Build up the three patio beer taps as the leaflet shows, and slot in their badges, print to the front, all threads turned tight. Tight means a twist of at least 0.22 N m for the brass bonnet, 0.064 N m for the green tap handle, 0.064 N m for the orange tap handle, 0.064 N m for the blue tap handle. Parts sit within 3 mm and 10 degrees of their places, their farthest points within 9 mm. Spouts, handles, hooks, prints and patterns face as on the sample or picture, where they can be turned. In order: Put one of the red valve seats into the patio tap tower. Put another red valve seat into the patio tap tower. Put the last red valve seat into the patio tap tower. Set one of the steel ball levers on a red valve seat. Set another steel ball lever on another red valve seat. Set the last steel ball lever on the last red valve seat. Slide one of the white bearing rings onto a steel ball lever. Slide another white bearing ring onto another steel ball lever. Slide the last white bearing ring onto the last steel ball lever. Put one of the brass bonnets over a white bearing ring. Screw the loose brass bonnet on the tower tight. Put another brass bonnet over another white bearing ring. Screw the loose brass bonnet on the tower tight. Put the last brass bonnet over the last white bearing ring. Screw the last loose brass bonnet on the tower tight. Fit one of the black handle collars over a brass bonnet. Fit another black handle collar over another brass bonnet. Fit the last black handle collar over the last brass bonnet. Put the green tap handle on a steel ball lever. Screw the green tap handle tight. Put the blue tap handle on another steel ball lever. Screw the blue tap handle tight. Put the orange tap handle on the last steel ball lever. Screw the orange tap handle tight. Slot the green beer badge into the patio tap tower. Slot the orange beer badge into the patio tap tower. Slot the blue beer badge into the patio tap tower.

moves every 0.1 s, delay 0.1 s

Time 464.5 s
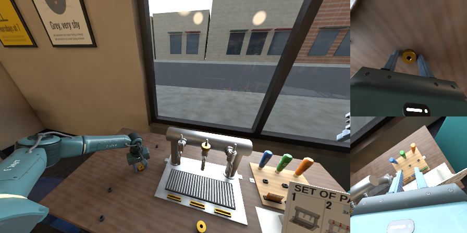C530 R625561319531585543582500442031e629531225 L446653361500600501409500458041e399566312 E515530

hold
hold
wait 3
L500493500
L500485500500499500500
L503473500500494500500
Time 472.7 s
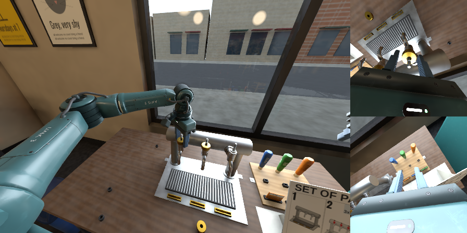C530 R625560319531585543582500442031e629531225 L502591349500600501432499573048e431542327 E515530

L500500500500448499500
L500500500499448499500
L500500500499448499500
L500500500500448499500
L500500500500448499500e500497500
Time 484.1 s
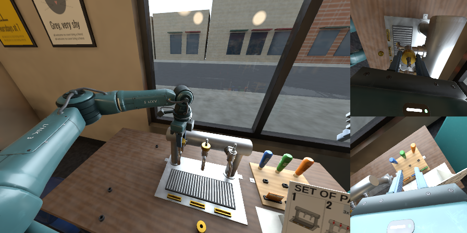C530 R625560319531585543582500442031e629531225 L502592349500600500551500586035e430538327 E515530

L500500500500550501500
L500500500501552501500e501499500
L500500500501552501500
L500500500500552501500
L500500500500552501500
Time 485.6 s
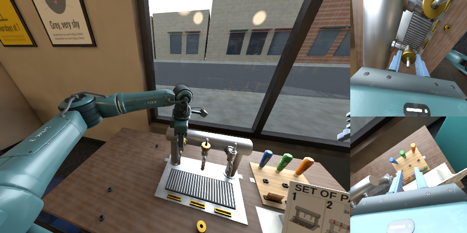C530 R625560319531585543582500442031e629531225 L502592349500600500471500404035e430542327 E515530

L500500500501552501500e501497500
L500500500501552501500
L500500500501553501500
L500500500501553500500
L500500500501552500500
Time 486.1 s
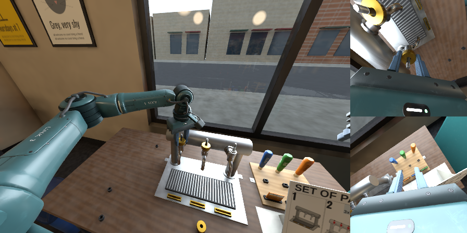C530 R625560319531585543582500442031e629531225 L502592349500600500405500470035e430541327 E515530

L500500500501552501500
L500500500500552501500
L500500500500552501500
L500500500501552501500
L500500500501553501500
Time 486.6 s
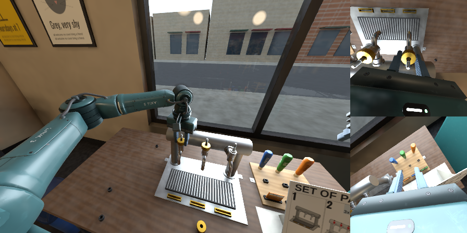C530 R625560319531585543582500442031e629531225 L502592349501600500421501562035e430543327 E515530

L500500500501549502500
L500500500501531502500
hold
hold
hold
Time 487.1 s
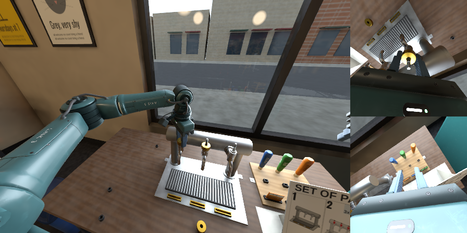C530 R625560319531585543582500442031e629531225 L502592349500600500458500591035e431543327 E515530

L500500500501500500513
hold
hold
hold
L500500500500488500500
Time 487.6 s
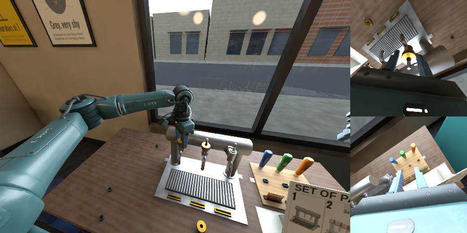C530 R625560319531585543582500442031e629531225 L502592349500600501458500591048e430543327 E515530

L500500500500467500500
L500500500500451500500e501496500
L500500501500446499500
L500499500500446499500
L500500500499446499500
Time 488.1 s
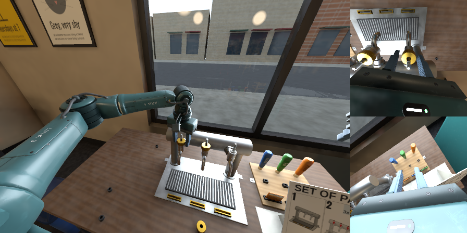C530 R625560319531585543582500442031e629531225 L502592349500600501405499530048e431542327 E515530

L500500500499446499500
L500500500500446499500
L500500500500446499500e500497500
L500500500500446499500
L500500500500445499500
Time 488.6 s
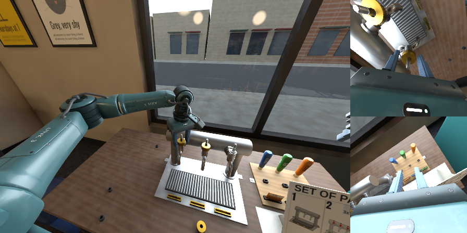C530 R625561319531585543582500442031e629531225 L502593349500600501423500436048e431542327 E515530

L500500500500446499500
L500500500500446499500
L500500500500446499500e498495499
L500500500500446499500
L500499500500446499500
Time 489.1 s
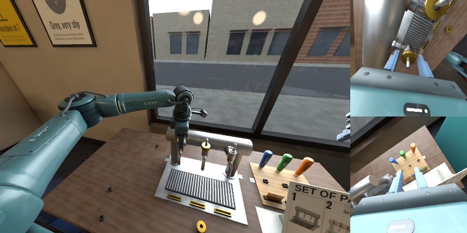C530 R625560319531585543582500442031e629531225 L502592349500600501514501401048e430540327 E515530

L500499500499445499500
L500500500499446499500
L500500500500446499500
L500500500500446499500
L500500500500446499500
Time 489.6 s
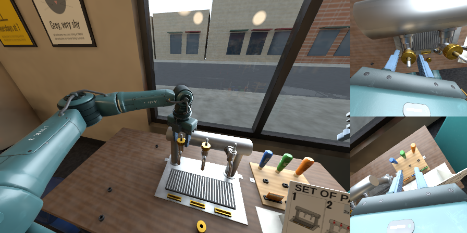C530 R625560319531585543582500442031e629531225 L502592349500600501591500459048e430540327 E515530

L500500500500446499500
L500500500500446499500e502494500
L500500500499445499500
L500500500499445499500
L500500500500446499500
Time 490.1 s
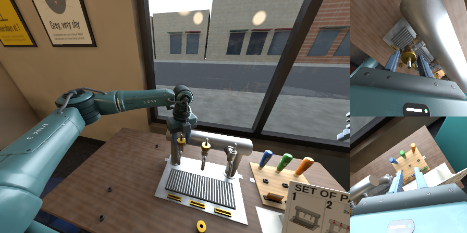C530 R625560319531585543582500442031e629531225 L502592349500600501583499556048e430538327 E515530

L500500500500446500500
L500500500499446499500
L500500500499458499500
L500500500500479500500
L500500500
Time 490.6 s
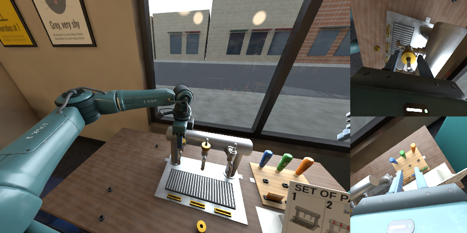C530 R625560319531585543582500442031e629531225 L502592349500600501519499598048e431538327 E515530

hold
hold
L500500500500500500477
hold
hold
hold
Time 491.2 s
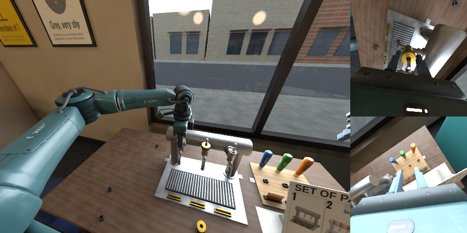C530 R625560319531585543582500442031e629531225 L502592349500600501519499598035e431538327 E515530

hold
hold
L500500500500512500500
L500500500500533500500
L500500500500547501500
L500500500500551501500
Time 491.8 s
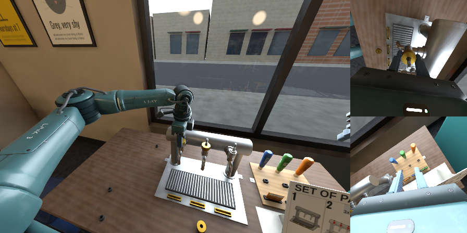C530 R625560319531585543582500442031e629531225 L502592349500600501549499587035e430538327 E515530

L500500500500552501500
L500500500500553501500
L500500500500552501500
L500500500501552501500e501497500
L500500500501552501500
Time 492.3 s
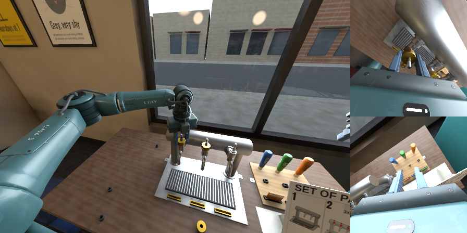C530 R625560319531585543582500442031e629531225 L502592349500600500600500510035e430539327 E515530

L500500500501552501500
L500500500500553501500
L500500500500553502500
L500500500501552502500
L500500500501552501500
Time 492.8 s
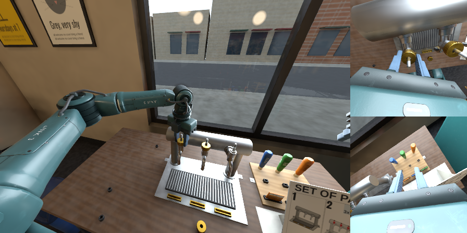C530 R625560319531585543582500442031e629531225 L502592349500600500564500423035e430540327 E515530

L500500500501552501500
L500500500501552501500
L500500500501553501500
L500500500501553501500
L500500500501552501500
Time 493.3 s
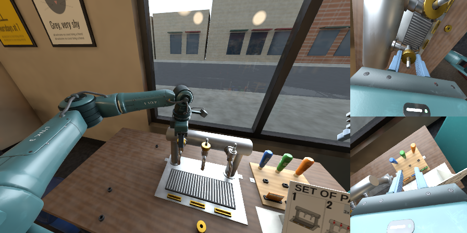C530 R625560319531585543582500442031e629531225 L502592349500600500472500404035e431541327 E515530

L500500500501552500500
L500500500501552500500
L500500500501552500500
L500500500501553501500
L500500500500553501500
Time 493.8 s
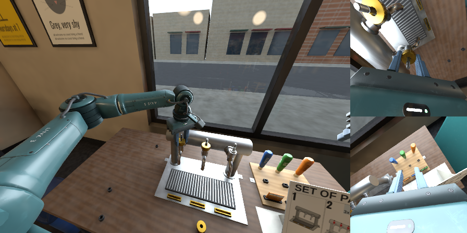C530 R625560319531585543582500442031e629531225 L502592349500600501405500468035e430542327 E515530

L500500500500552501500
L500500500500552501500
L500500500501552501500e501496500
L500500500501553501500
L500500500500542501500
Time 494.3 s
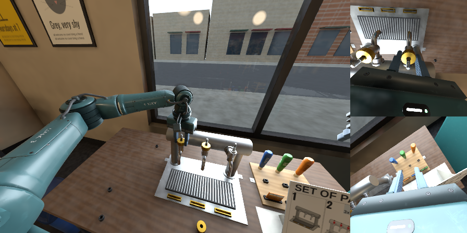C530 R625560319531585543582500442031e629531225 L502592349500600501420500560035e430542327 E515530

L500500500500521501500
hold
hold
L500501500500501500519
hold
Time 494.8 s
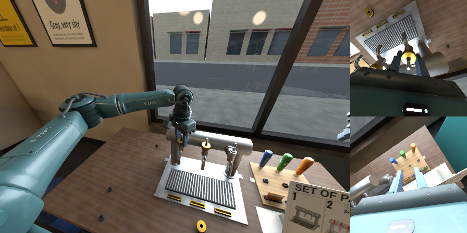C530 R625560319531585543582500442031e629531225 L502592349500600500440500580035e430542327 E515530

hold
hold
hold
hold
L500493500
L500485500
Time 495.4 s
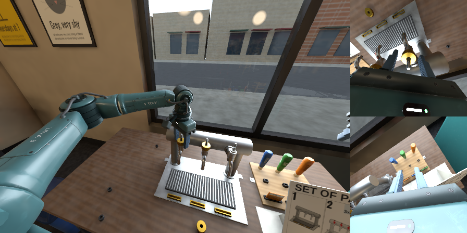C530 R625560319531585543582500442031e629531225 L502592349500600500440500580054e430541327 E515530

L500476500
L500471499500499500500
L501470495500497500500
L503474489500495500500
L506483479500493500500
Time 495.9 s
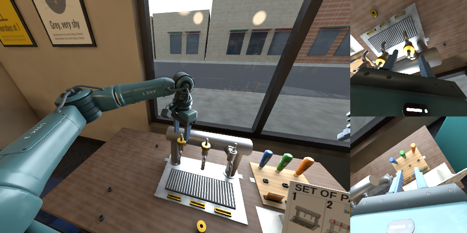C530 R625560319531585543582500442031e629531225 L502578348500600500438500578054e431535327 E515530

L509494469500490500500
L513509461500487500500
L516523459500484500500
L517534461499482500500
L517540465499481499500
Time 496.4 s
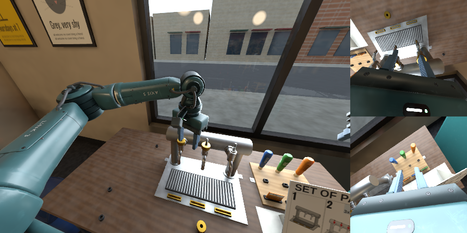C530 R625560319531585543582500442031e629531225 L509582330500600501422499562054e435537328 E515530

L516543468499481499500
L514545470499481500500
L513547473499481500500e518519501
L512548474500481499500e517521499
L511548475500481499500
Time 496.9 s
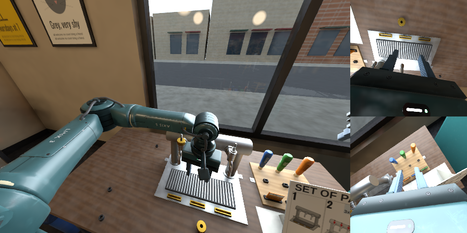C530 R625560319531585543582500442031e629531225 L517606313499600501405499531054e445547328 E515530

L510549475500482499500
L508550477499482499500
L506550479499484499500
L504548483500487500500
L502544488500490500500
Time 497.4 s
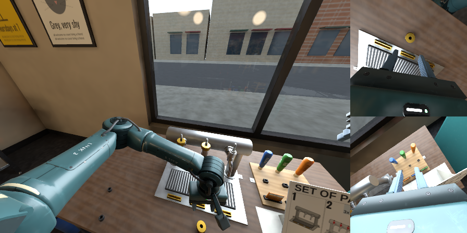C530 R625560319531585543582500442031e629531225 L521634301500600500400500499054e453565325 E515530

L501533494
L500520498
L500509500
hold
hold
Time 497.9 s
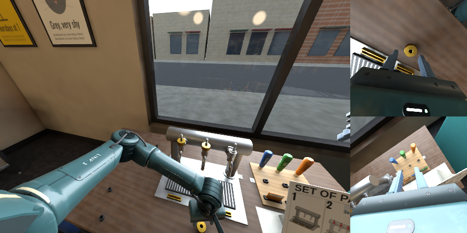C530 R625560319531585543582500442031e629531225 L521646299500600500400500492054e454571324 E515530

hold
L500500500500499500500
hold
L500500500500500500500
hold
L500500499
L498501497
L496502494
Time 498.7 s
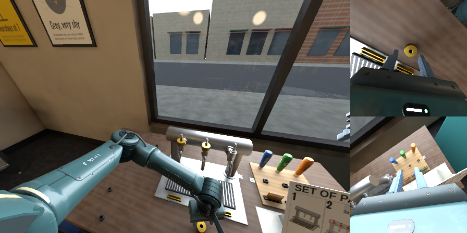C530 R625560319531585543582500442031e629531225 L521646299500600501400500492054e454571323 E515530

L497507495
L499511498
L500511500
L500508501
L500507500
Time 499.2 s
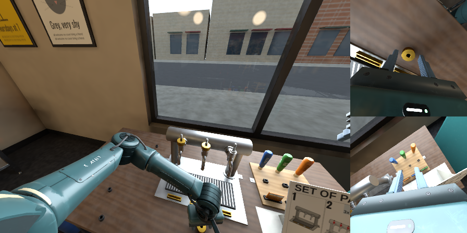C530 R625560319531585543582500442031e629531225 L520651297500600501400500492054e454573323 E515530

L500507500
L500505500
hold
hold
L500500500500500500471
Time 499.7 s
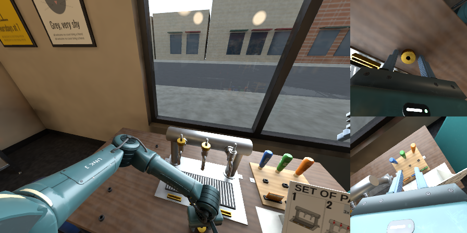C530 R625560319531585543582500442031e629531225 L520653297500600500400500492054e454574322 E515530

hold
hold
hold
hold
hold
